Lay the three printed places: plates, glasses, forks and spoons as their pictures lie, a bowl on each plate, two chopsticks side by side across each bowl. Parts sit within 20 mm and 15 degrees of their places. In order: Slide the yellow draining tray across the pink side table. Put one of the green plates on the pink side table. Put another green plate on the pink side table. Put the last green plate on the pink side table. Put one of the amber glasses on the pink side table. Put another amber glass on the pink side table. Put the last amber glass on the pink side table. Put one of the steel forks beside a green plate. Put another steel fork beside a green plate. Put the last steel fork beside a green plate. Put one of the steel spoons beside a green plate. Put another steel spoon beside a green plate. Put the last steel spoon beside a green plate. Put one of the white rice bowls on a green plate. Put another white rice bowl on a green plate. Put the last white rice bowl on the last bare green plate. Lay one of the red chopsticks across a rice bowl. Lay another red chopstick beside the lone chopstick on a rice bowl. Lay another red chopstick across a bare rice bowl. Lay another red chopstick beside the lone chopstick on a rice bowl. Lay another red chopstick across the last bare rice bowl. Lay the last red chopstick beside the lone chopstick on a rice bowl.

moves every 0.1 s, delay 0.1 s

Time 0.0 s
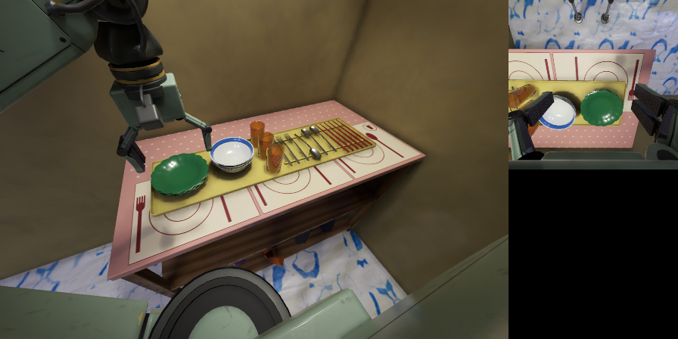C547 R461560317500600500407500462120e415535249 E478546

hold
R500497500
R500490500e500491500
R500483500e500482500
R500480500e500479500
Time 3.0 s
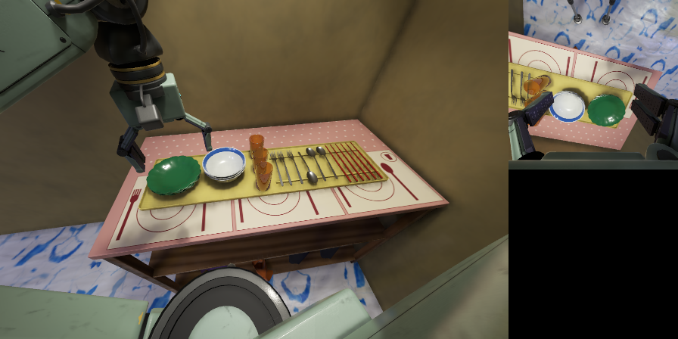C547 R461560317500600500407500462120e414535249 E478546

B499494505
hold
B500500500
B500498501
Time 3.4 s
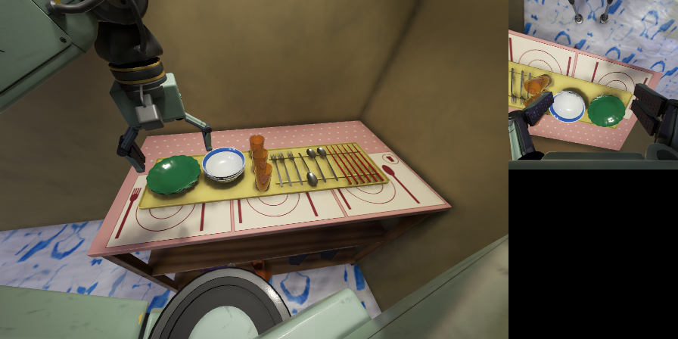C547 R461560317500600500407500462120e415535249 E478546

B500497502
B499496503
B499495503
B499494503
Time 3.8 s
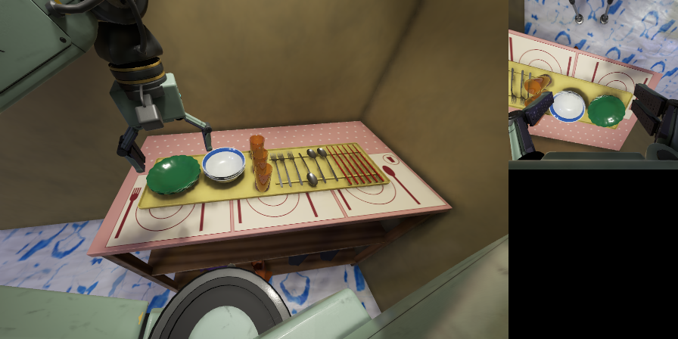C547 R461560317500600500407500462120e415535249 E478546

B499493504
B499493505
B500493505
B500492505
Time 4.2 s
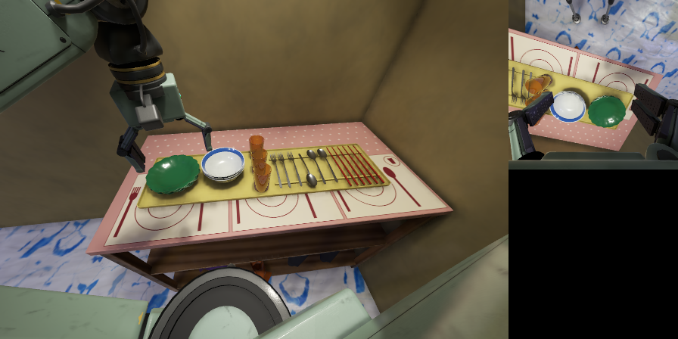C547 R461560317500600500407500462120e415535249 E478546

B499491506
B498490506
B499490507
B499490507
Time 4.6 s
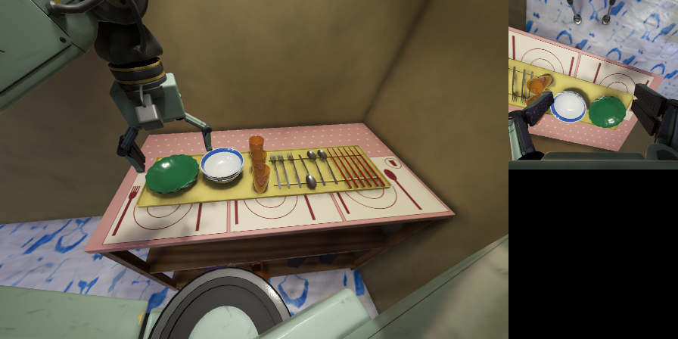C547 R461560317500600500407500462120e414535249 E478546

B499490507
B499490507
B499490507
B499489507
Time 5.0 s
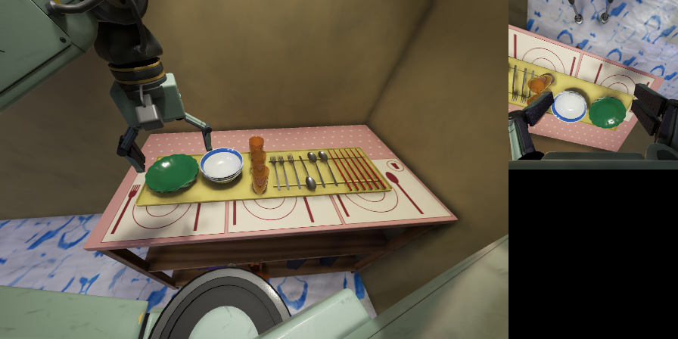C547 R461560317500600500407500462120e414535249 E478546

B499489507
B498490507
B498490507
B499490506
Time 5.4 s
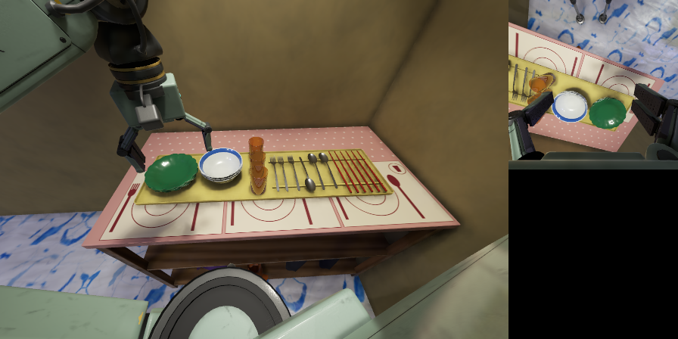C547 R461560317500600500407500462120e414535249 E478546

B499490506
B499491506
B499491506
B499492506
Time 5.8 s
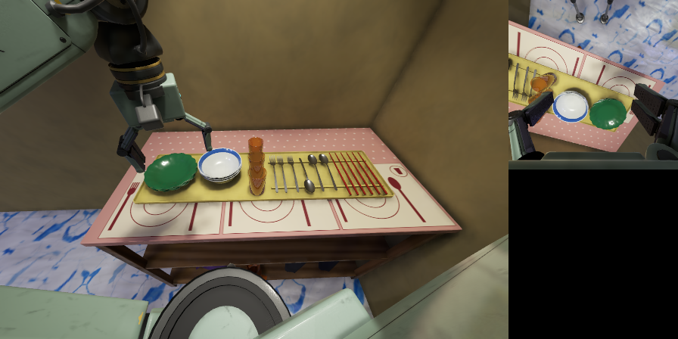C547 R461560317500600500407500462120e414535249 E478546

B499493505
B499493504
B500494504
B500495503
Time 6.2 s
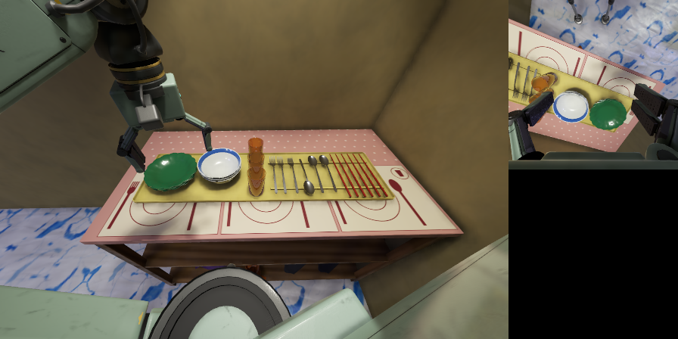C547 R461560317500600500407500462120e415535249 E478546

B500496503
B499497502
B499498502
hold
